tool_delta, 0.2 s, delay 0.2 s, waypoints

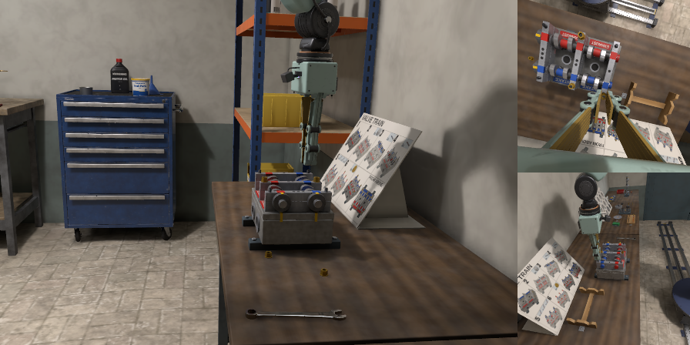R 140 239 1218, 0 100 0, -24 0 97, 12. Base. Camera 427, 1 23 97, 100 -3 0

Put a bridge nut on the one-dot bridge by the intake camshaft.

R500500505500500500488 B500500500
